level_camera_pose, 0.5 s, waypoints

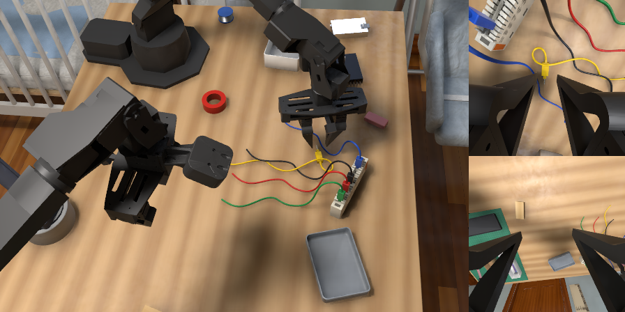R -155 596 363, -1 100 2, 24 -1 97, 66. L 100 780 594, -2 100 -7, -99 -3 -11, 26. Camera 833, -6 81 59, 100 8 0
R461649341499600502524499597066 L525695398498600493401497489026

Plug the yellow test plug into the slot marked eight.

L525705399500600492400499490026
